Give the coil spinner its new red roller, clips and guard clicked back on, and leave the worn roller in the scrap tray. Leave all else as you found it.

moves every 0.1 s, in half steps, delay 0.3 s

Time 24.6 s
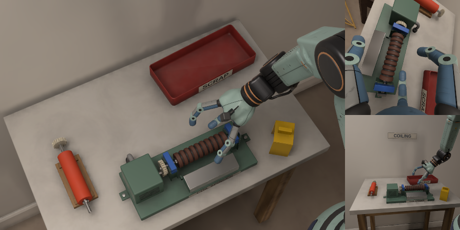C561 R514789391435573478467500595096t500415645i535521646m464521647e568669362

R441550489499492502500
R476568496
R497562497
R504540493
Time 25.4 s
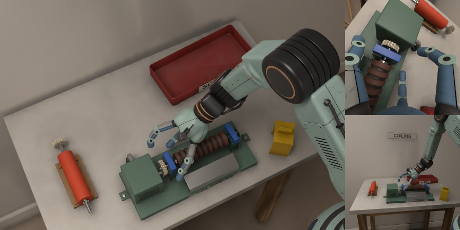C561 R490805384437571469456500590096t500415645i535521646m464521647e551684369

Rt500516503i483489501m518489500
Rt500537506i481488499m520488498
Rt500537504i476486493m524486493
Rt500532498i475486489m524486489
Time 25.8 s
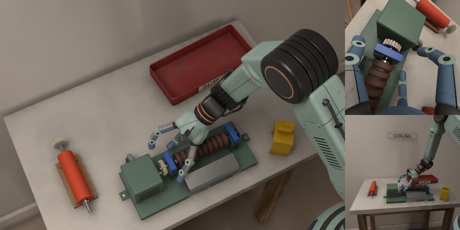C561 R490805384437571469456500590089t500418646i533519647m467519647e551684369

Rt500537494i478487488m522487488
Rt500545491i480488488m520487487
Rt500550488i481485485m518485485
Rt500550488m518482483
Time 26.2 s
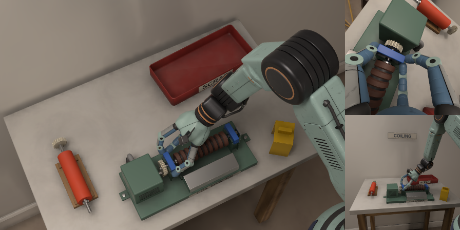C561 R491805383437571468456500590034t500442649i507506641m495506640e551684369

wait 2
R501498502
R503498497
R503498497
R502496499
